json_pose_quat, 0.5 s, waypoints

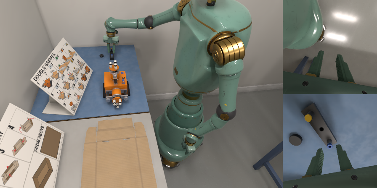R 531 -435 870, 6 20 -98, -96 28 0, 30. L 73 282 483, 0 0 -100, 2 100 0, 30. Base. Camera 512 805 1638, -13 -69 -71, -99 16 3
{"right": {"position": [0.531, -0.435, 0.870], "rotation": [0.085, -0.597, 0.796, 0.061], "gripper": 0.030}, "left": {"position": [0.073, 0.282, 0.483], "rotation": [0.001, -0.008, -1.000, -0.001], "gripper": 0.030}, "base": [0.000, 0.000, 0.000]}

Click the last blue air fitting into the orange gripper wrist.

{"right": {"position": [0.531, -0.434, 0.840], "rotation": [0.084, -0.596, 0.796, 0.061]}, "left": {"position": [0.074, 0.282, 0.483]}}
